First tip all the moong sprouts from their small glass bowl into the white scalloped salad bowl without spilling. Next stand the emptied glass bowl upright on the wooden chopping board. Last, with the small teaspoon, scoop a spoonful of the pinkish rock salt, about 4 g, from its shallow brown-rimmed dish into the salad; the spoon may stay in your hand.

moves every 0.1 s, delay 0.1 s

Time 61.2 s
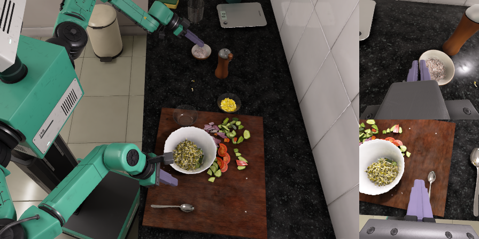C558 R497721331551586505500506400000e416658274 L525743495577563488499481402004e422659483

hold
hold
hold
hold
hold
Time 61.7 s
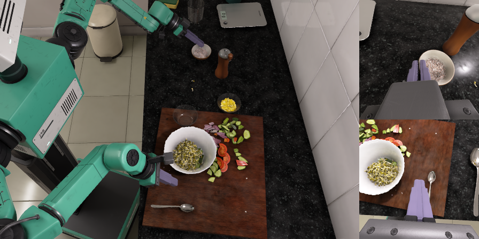C558 R497721331551586505500506400000e416658274 L525743495577563488499481402004e422659483

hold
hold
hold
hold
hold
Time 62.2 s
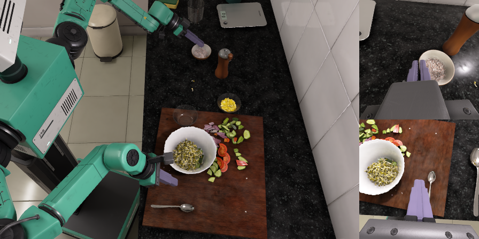C558 R497721331551586505500506400000e416658274 L525743495577563488499481402004e422659483

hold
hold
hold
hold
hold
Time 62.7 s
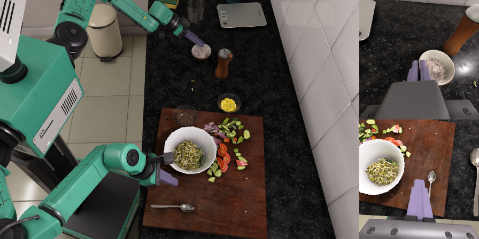C558 R497721331551586505500506400000e416658274 L525743495577563488499481402004e422659483

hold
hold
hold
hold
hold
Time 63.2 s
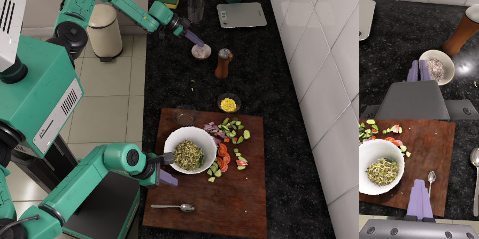C558 R497721331551586505500506400000e416658274 L525743495577563488499481402004e422659483

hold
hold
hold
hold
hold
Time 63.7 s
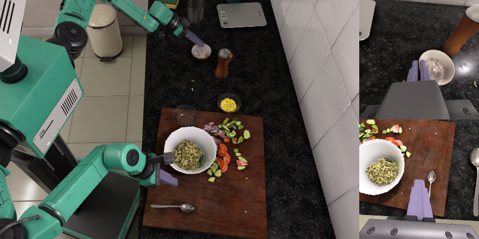C558 R497721331551586505500506400000e416658274 L525743495577563488499481402004e422659483

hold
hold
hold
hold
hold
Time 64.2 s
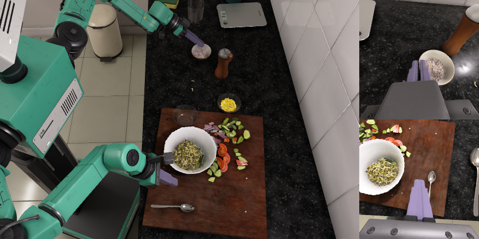C558 R497721331551586505500506400000e416658274 L525743495577563488499481402004e422659483

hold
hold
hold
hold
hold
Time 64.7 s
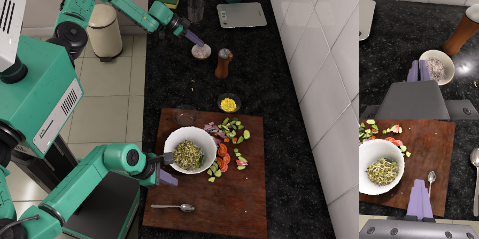C558 R497721331551586505500506400000e416658274 L525743495577563488499481402004e422659483

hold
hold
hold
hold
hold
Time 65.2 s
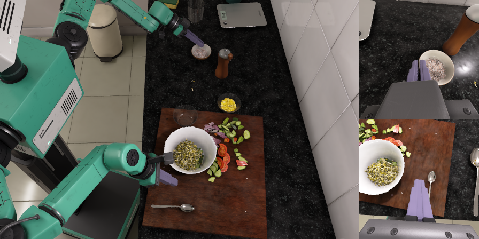C558 R497721331551586505500506400000e416658274 L525743495577563488499481402004e422659483

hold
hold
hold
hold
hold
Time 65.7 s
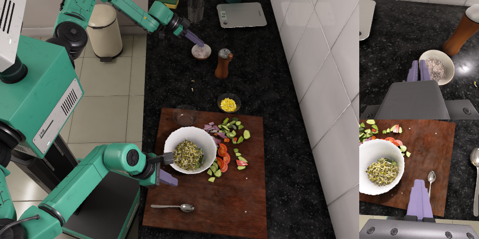C558 R497721331551586505500506400000e416658274 L525743495577563488499481402004e422659483

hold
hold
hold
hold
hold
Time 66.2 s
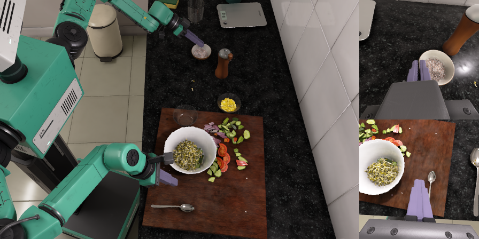C558 R497721331551586505500506400000e416658274 L525743495577563488499481402004e422659483

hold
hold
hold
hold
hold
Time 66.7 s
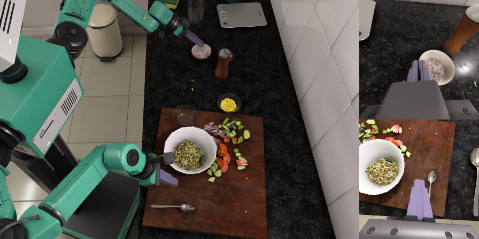C558 R497721331551586505500506400000e416658274 L525743495577563488499481402004e422659483

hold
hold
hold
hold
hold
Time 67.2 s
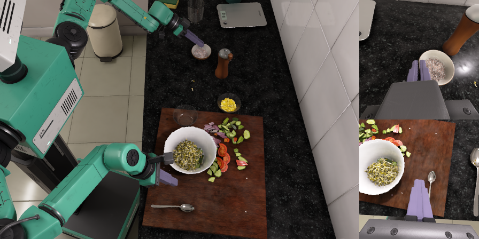C558 R497721331551586505500506400000e416658274 L525743495577563488499481402004e422659483

R496507495499501499526 L493498491500503500500
R493515489498502498500 L486498481500506500500
R489525482497503496500 L478498469500510500500
R486530479497504495500 L472498459500514499500
R487527481497504496500 L467499453499516500500
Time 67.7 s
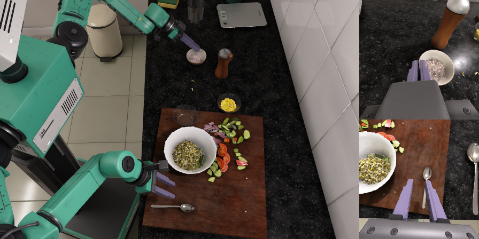C558 R494729326554584500496502400026e413661272 L519743486575563480489482402004e419657483

R491520487498503497500 L465499451499517500500
R495511493 L465500451499517500500
L466500451499517500500
L465499450500517500500
L464499451500517500500
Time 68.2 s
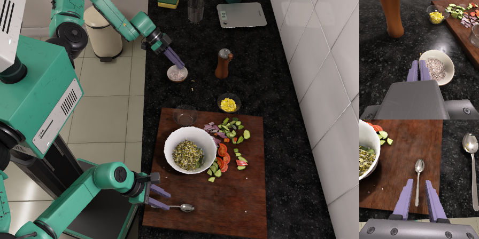C558 R491737321557582496493500400026e409667270 L501743460566563458461481410004e412651482

L467500456499516500500
L472501463499513501500
L481506475500509501500
L489511487500505500500
L495513495
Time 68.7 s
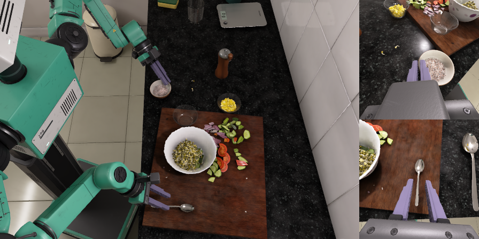C558 R491737321557582496493500400026e409667270 L488744442555563445442481421004e410647481

L498513498
L499508499
hold
hold
L498499500500501500500
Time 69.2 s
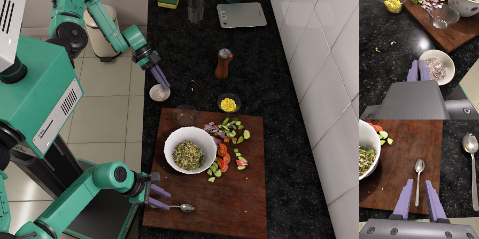C558 R491737321557582496493500400026e409667270 L487749441554563444441481422004e411651482

hold
L499499500500500500500
hold
hold
hold
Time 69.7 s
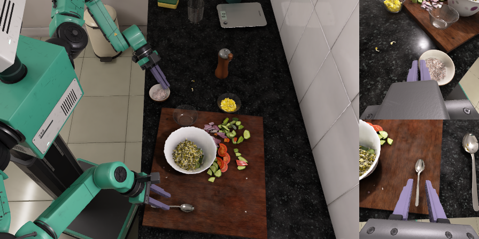C558 R491737321557582496493500400026e409667270 L487749441554563444441481422004e412651482

hold
hold
hold
hold
R500504500497500500488
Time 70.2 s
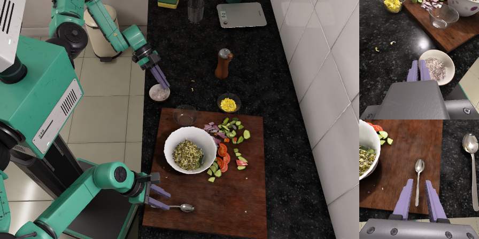C558 R491737321557582496493500400026e409667270 L487749441554563444441481422004e412651482

R500509500494501500500
R501514500492501501500
R501517499490501501500
R501517499491501500500
R500514500493501500500
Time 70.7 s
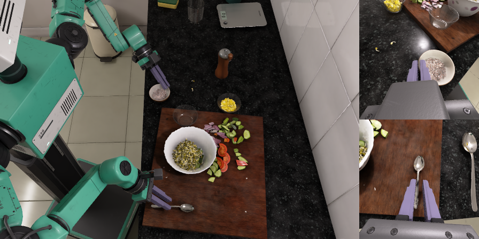C558 R492743321556581484492487401014e416669274 L487749441554563444441481422004e412651482

R499511500
R499509499
R499506499
hold
hold
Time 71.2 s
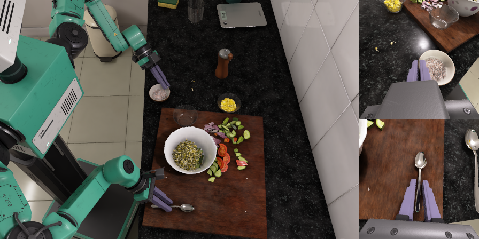C558 R492749321556581480491482402014e420672276 L487749441554563444441481422004e412651482

R498499499499500500486
hold
hold
hold
hold
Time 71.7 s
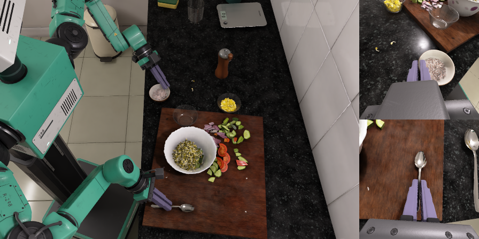C558 R492748321556581480491482402006e420672276 L487749441554563444441481422004e412651482

hold
hold
hold
R499491500
R499480501501500500500
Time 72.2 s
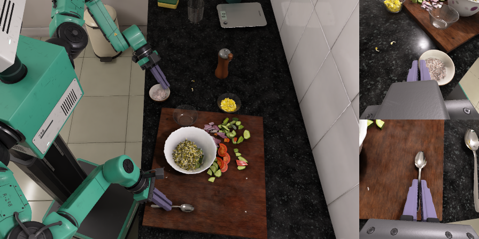C558 R492748321556581480491482402006e420672276 L487749441554563444441481422004e412651482

R498468505502499501500e498481497
R497458511502498502500 Le498503500
R496454519504496504500
R494454526506495506500
R494453529506495506500
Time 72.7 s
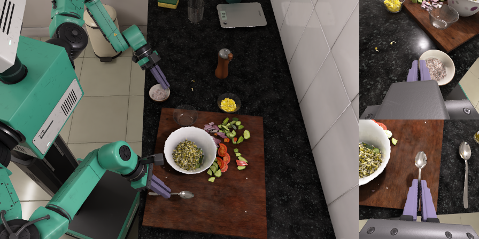C558 R491729327553584487496487401006e419663275 L487749441553563444441481422004e411652482

R493455531506495506500
R493457534507494507500e506475509
R492460537509493508500
R491465542510492509500
R490471547511491509500
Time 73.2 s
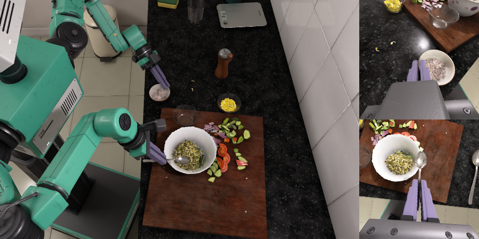C558 R488706346542590503508500400006e422651280 L487749441554563444441481422004e411652482

R489478550511491510500
R488485552512490511500
R488492553512490511500e519500522
R488497552512490510500
R488502552512490510500
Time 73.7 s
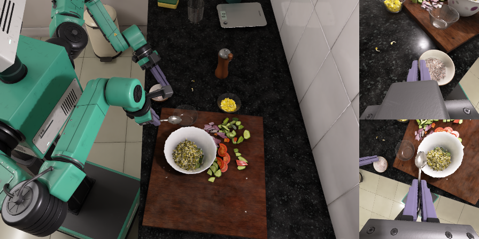C558 R483698373521594528523523405006e431648291 L487749441554563444441481422004e411652482

R488507552513491510500
R489513551513491510500
R489519549512491510500e517522527
R489526547511491510500e515524529
R490531544510492509500
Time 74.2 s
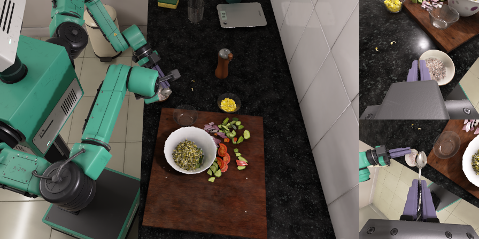C558 R477704401496587549532547418006e441656305 L487749441554563444441481422004e411651482

R490535539510493507500
R491538535509494506500
R492540531508494506500
R493538527506495505500
R494531520505496504500e499520523
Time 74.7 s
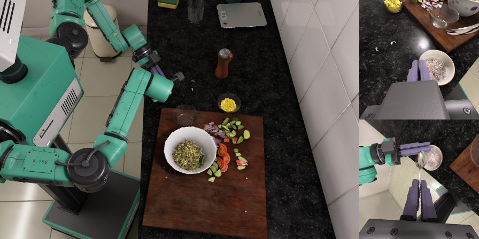C558 R472723421477576561534565432006e446673320 L487749441554563444441481422004e411651482

R496522513503498502500
R498511506502499501500
hold
hold
hold
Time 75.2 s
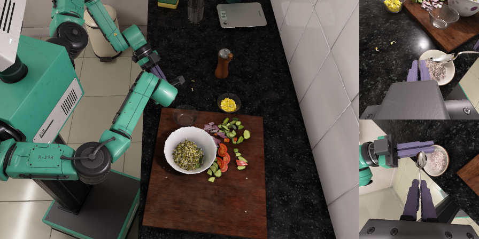C558 R471731427472573563534569436006e445679327 L487749441554563444441481422004e411651482

hold
hold
hold
hold
hold
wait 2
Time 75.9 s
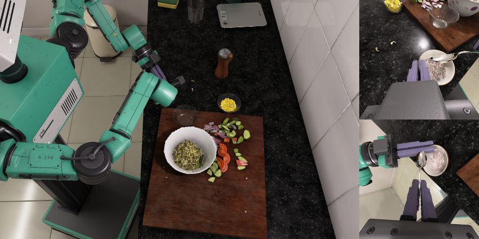C558 R472731426473573563534569435006e445679327 L487749441554563444441481422004e411652482

hold
hold
hold
hold
hold
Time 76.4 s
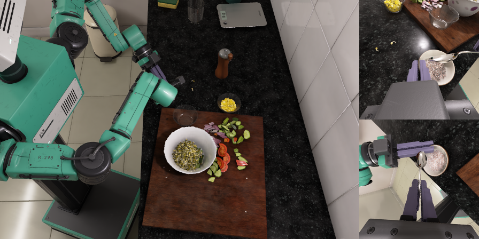C558 R472731426473573563534569435006e445679327 L487749441554563444441481422004e411652482

hold
hold
hold
hold
hold
